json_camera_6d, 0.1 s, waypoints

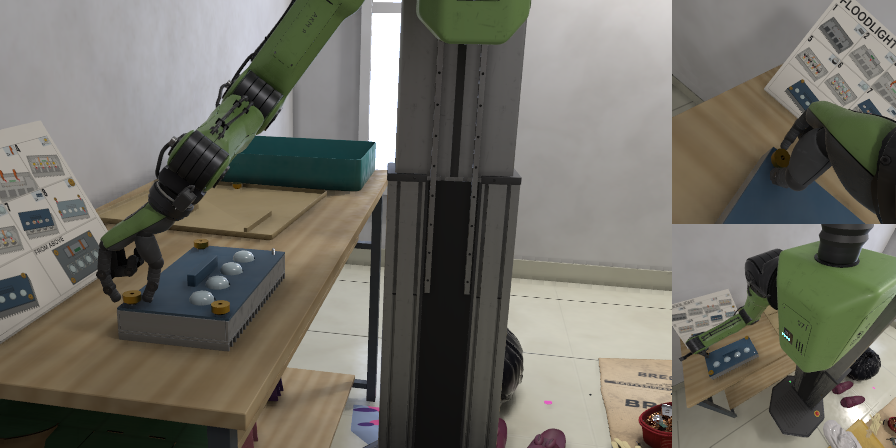R -298 101 1026, -1 96 28, -100 -2 3, 18, tips 15 24 124, 16 70 125, 7 45 70, -10 41 62. Base. Camera 461, 2 -96 -28
{"arm": {"position": [-0.298, 0.101, 1.026], "rotation": [-0.038, 0.276, -0.960, -0.999, -0.020, 0.033], "gripper": 0.018, "thumb": [0.015, 0.024, 0.124], "index": [0.016, 0.070, 0.125], "middle": [0.007, 0.045, 0.070], "ring": [-0.010, 0.041, 0.062]}, "base": [0.000, 0.000, 0.000]}

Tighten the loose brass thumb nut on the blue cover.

{"arm": {"position": [-0.298, 0.101, 1.027], "rotation": [-0.047, 0.277, -0.960, -0.999, -0.028, 0.041], "gripper": 0.011, "thumb": [-0.001, 0.030, 0.124], "index": [0.031, 0.064, 0.125], "middle": [0.007, 0.045, 0.069], "ring": [-0.010, 0.041, 0.061]}, "base": [0.000, 0.000, 0.000]}
